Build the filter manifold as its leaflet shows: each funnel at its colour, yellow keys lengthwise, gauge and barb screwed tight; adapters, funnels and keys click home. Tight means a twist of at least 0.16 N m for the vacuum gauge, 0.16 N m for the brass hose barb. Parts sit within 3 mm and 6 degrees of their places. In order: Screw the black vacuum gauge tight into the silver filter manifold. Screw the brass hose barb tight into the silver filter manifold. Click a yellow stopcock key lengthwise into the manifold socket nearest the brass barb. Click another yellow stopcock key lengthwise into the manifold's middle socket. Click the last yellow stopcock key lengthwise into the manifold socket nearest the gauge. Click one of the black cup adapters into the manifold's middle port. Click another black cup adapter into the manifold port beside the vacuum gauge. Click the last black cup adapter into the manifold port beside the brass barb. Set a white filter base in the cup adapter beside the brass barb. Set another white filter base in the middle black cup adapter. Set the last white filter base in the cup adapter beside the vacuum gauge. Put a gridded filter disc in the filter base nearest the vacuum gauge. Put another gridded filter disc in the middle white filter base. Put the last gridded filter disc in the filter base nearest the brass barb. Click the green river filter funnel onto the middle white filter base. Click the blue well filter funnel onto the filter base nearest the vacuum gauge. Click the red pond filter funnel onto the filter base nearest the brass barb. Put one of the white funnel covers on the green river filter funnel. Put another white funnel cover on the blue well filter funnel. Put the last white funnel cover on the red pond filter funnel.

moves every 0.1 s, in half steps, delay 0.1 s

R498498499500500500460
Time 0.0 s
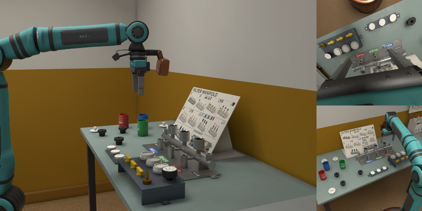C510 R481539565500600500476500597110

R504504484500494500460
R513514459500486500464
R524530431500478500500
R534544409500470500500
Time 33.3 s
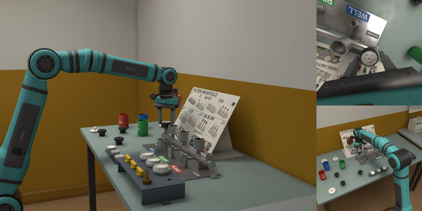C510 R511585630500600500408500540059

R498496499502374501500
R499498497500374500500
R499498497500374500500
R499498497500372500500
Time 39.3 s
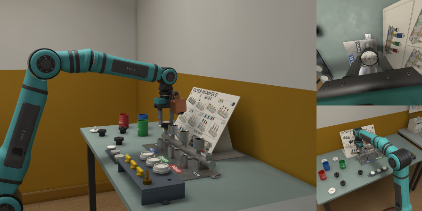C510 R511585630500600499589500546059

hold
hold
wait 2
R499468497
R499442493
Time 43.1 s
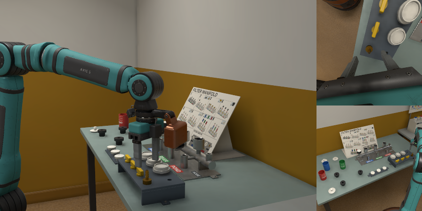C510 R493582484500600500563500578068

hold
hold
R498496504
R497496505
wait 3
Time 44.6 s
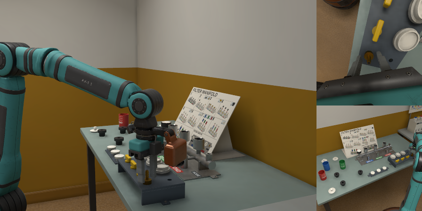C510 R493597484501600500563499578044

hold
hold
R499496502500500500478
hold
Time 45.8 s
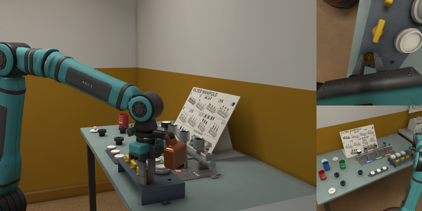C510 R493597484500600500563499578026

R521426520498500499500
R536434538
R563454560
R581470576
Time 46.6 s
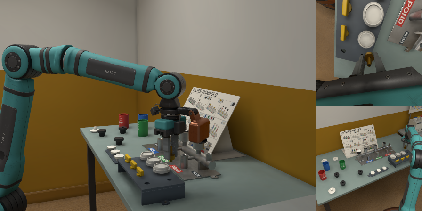C510 R516583505500600499563500578026

R596486591
R596486591
R596486591
R594488590
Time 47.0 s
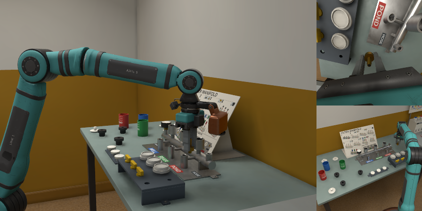C510 R533581521500600499563500578026

R586496581
R570508568
R547524547
R526534528
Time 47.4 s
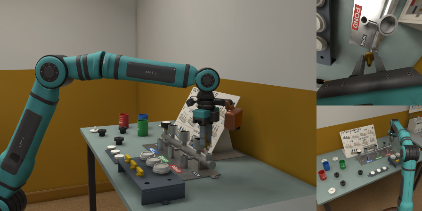C510 R546582533500600499563500578026

R509528512
hold
hold
hold
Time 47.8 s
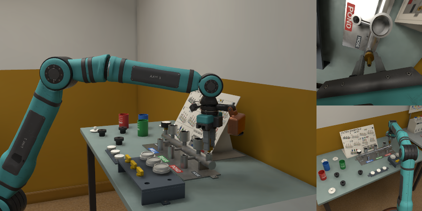C510 R548586535501600500563500578026

R499498502
R499500502
R497502501
R496506503
R496508503
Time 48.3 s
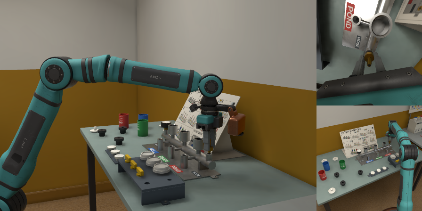C510 R548587535501600500563500578026

R497510501
R497512501
R497510501
R499508502
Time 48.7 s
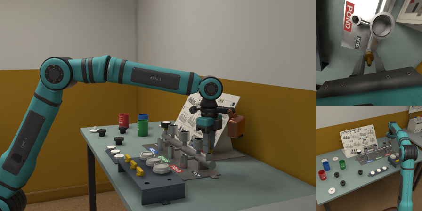C510 R548589535501600500563500578027

R497496501
hold
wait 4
R499496502500542500500
R499496502502586501500
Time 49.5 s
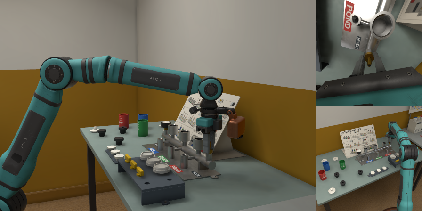C510 R548589535501600500566500575026

R499496502502618501500
R497496501502624501500
R497496501500624500500
R497496501500624500500
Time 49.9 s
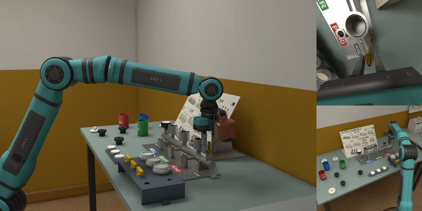C510 R548589535500600500599500511026

R497496501500624500500
R497496501500626500500
R497496501500626500500
R497496501500626500500
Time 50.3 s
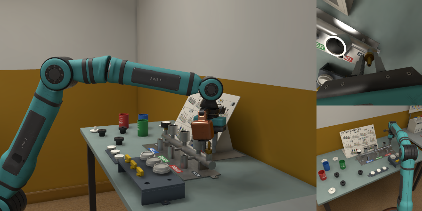C510 R548589535500600500579500439026

R497496501500624500500
R497496501500618500500
R497496501500582500500
R496496503500542500500
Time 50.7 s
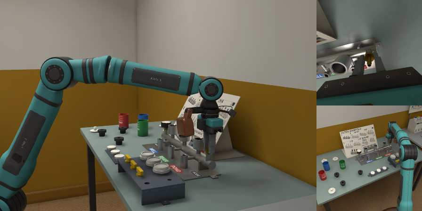C510 R548589535500600500522500402026

hold
hold
hold
R497496501500500500510
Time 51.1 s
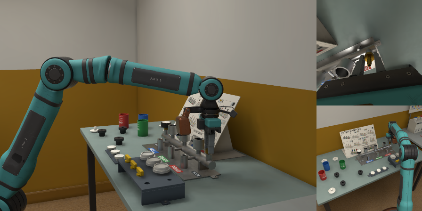C510 R548589535500600500517500401026

hold
hold
hold
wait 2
R496498503500492500500
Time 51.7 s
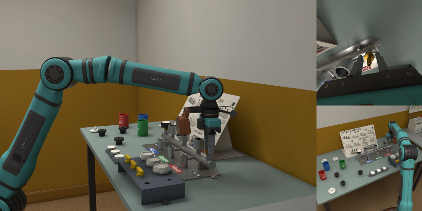C510 R548589535500600500517500401036

R496498503500456500500
R497498501500412500500
R499496502500382500500
R499496502500372500500
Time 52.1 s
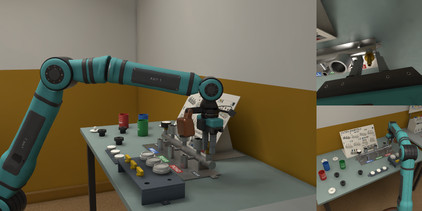C510 R548589535500600500555500417036

R499496502500370500500
R497498501500370500500
R497498501501370498500
R497498501501370498500
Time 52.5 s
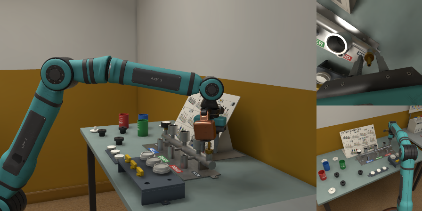C510 R548589535499600500598501481036

R497496501501370498500
R497496501498370499500
R497496501498370499500
R496496503499370497500
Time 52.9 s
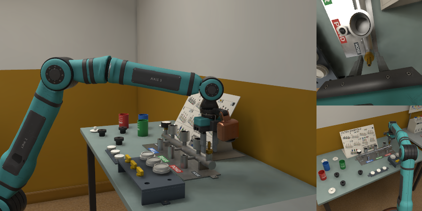C510 R548589535500600500582500557036

R497496501501370498500
R497496501500370500500
R499498502500370500500
R499498502500370500500
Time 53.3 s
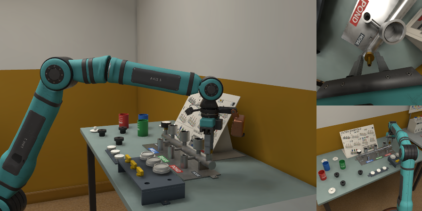C510 R548589535500600500517500599036

R497498501500370500500
R497496501500370500500
R497496501500370500500
R499496502502370501500
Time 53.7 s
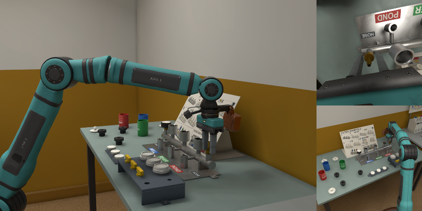C510 R548589535500600500442500581036

R497496501502370501500
R497498501500370500500
R497498501500370500500
R499496502500370500500
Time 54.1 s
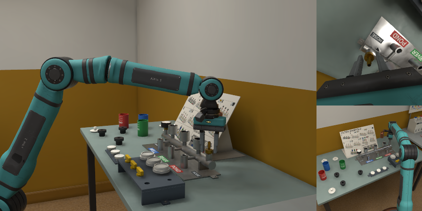C510 R548589535500600500401500515036

R499496502500370500500
R499496502500370500500
R497498501500370500500
R497496501500372500500
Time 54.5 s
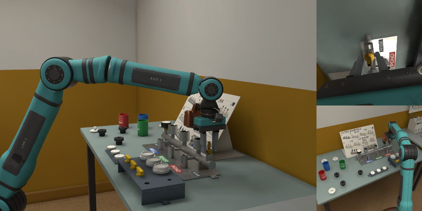C510 R548589535500600500420500440036

R497498501500392500500
R497496501500418500500
R497498501500452500500
hold
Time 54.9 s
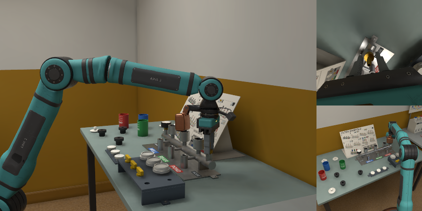C510 R548589535500600500464500407036

hold
R499496502
hold
R499496502500500500485
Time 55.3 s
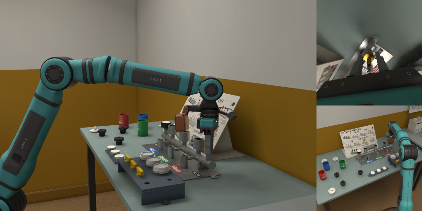C510 R548589535500600500466500406036

hold
hold
hold
hold
hold
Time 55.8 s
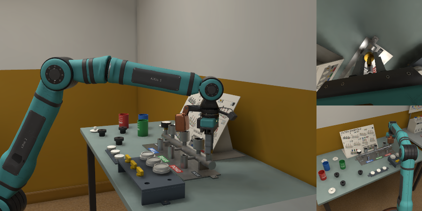C510 R548589535500600500466500406027

hold
R496496503498500499492
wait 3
R496498503500546500500
R496498503500592500500
R496498503500628500500
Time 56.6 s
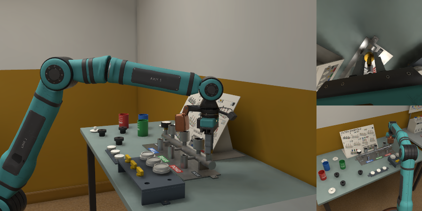C510 R548589535500600500454500411027

R496498503500634500500
R496498503500636500500
R496498503500636500500
R496498503500636500500
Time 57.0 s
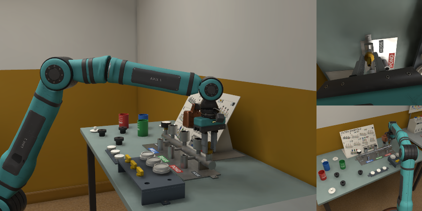C510 R548589535500600500404500472027

R496498503500636500500
R496498503502636501500
R498498504502636501500
R498498504500636500500
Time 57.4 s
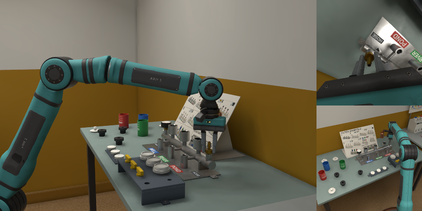C510 R548589535500600500414500551027

R498498504500636500500
R498498504500636500500
R498498504500636500500
R499498502500634500500
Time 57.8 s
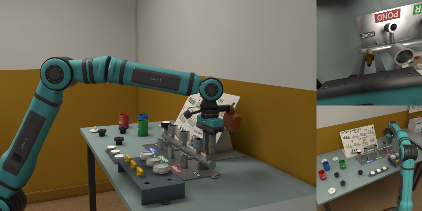C510 R548589535500600500480500598027

R499498502500634500500
R499498502500634500500
R499498502500636500500
R499498502500636500500
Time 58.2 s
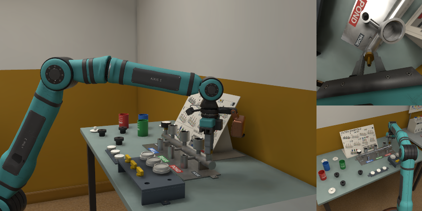C510 R548589535500600500557500582027

R499498502500636500500
R497498501500636500500
R497498501500636500500
R497498501500636500500
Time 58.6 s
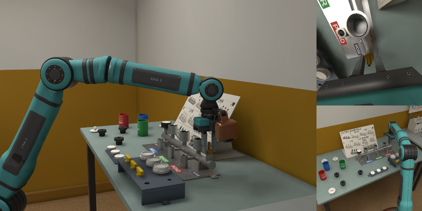C510 R548589535500600500599500513027

R497498501500634500500
R497498501500634500500
R497498501500634500500
R497498501500634500500
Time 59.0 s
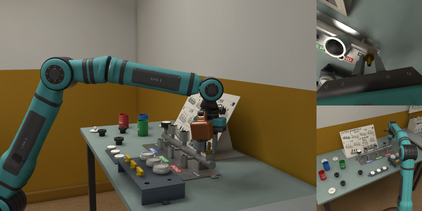C510 R548589535500600500577500436027

R497498501500628500500
R497498501500590500500
hold
hold
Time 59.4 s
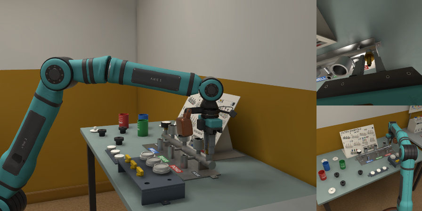C510 R548590535500600500519500402027

hold
hold
R496496503500500500510
hold
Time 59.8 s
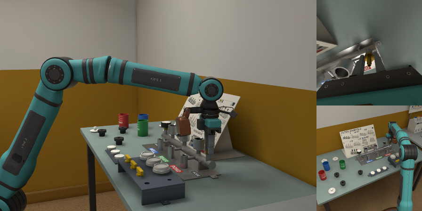C510 R548590535500600500518500402036

hold
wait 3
R497498501498478499500
R497498501498434499500
R499498502500396500500
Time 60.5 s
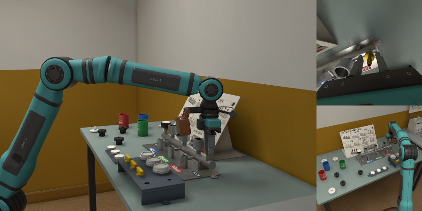C510 R548590535500600500524500403037

R499496502500374500500
R499496502500370500500
R497496501500370500500
R497496501500370500500
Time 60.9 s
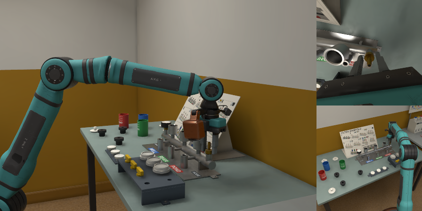C510 R548589535500600500583500445037

R497498501500370500500
R497498501499370497500
R497498501501370498500
R497496501501370498500
